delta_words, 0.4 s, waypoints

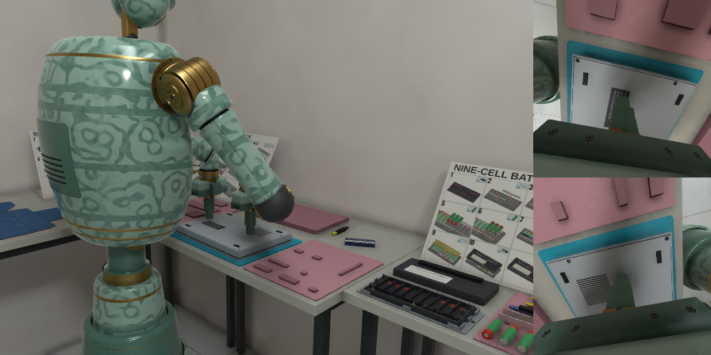R -44 451 1260, -1 100 -1, -71 -2 -70, 0. L -183 450 1402, -1 100 0, 72 1 70, 0. Base. Camera 506, 0 22 97, 100 -1 0

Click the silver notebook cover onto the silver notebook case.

R right 7 down 17 away 13 tipaway 0 open 1 L right 12 down 17 away 7 tipaway 0 open 1
